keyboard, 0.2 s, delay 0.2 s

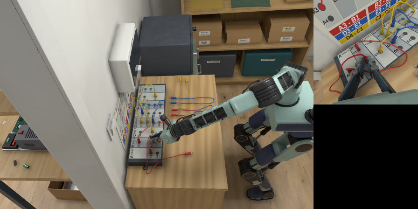R -129 1160 768, -63 73 27, 44 4 90, 13. Base. Camera 2005, -7 75 65, 100 10 0

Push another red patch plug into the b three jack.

> d1 f8 s1 x13
